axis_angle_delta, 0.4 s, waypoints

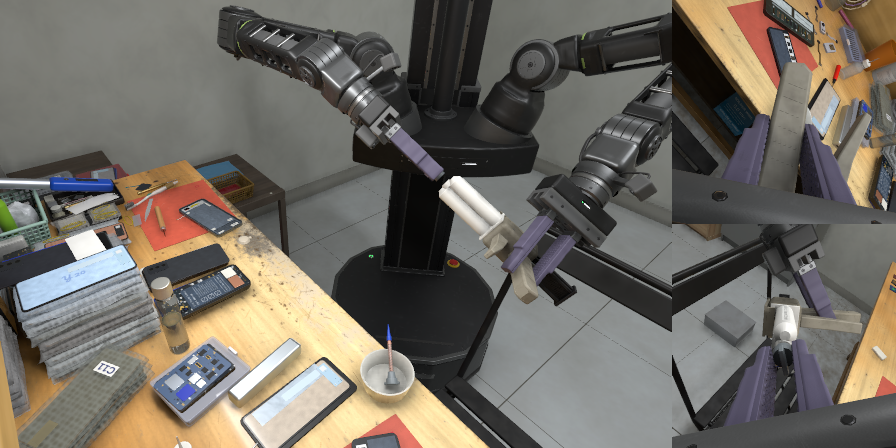R 499 -67 262, 40 76 -51, 85 -10 52, 17. L 641 64 180, 58 -57 -58, -24 -80 55, 28. Camera 1136 -153 599, -81 -9 -58, -12 99 1

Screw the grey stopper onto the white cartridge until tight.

right position: 0.4 0.8 -0.5; rotation: 0.11 0.79 -0.60 0.8; gripper: 0.0
left position: -0.1 0.0 0.0; rotation: 0.59 0.81 0.00 0.3; gripper: 0.0
